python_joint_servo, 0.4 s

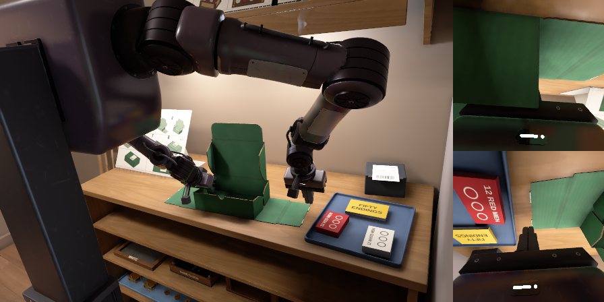R joints 50 67 -91 98 -26 -27 101, 474 -326 857, 43 2 -90, -4 100 0, 0. L joints 51 25 -112 87 4 -63 108, 488 50 827, 70 3 -72, -4 100 0, 2. Torso joints 867. Base. Camera -371 -579 1368, 79 50 -35, 49 -86 -12
right.servo_j([0.868, 1.174, -1.595, 1.717, -0.456, -0.471, 1.770])
right.gripper.move(0.000)
left.servo_j([0.893, 0.432, -1.950, 1.521, 0.077, -1.098, 1.877])
left.gripper.move(0.002)
torso.move(0.867)
base.move(0.000, 0.000, 0.000)

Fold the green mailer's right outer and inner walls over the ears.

right.servo_j([0.837, 1.142, -1.605, 1.654, -0.407, -0.455, 1.743])
right.gripper.move(0.005)
left.servo_j([0.901, 0.413, -1.992, 1.504, 0.118, -1.101, 1.879])
left.gripper.move(0.000)
